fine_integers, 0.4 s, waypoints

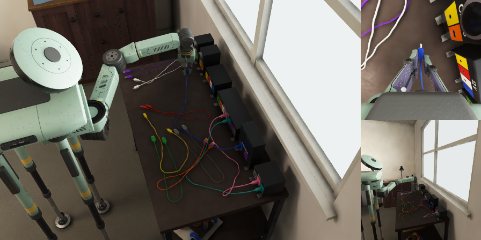R 768 330 68, 6 11 -99, 88 -47 1, 11. Base. Camera 276 -1103 1483, 19 61 -77, 95 -33 -3
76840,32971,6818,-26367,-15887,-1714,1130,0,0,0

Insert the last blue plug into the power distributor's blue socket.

74624,26850,9777,-29709,-8845,-1921,48,0,1,0
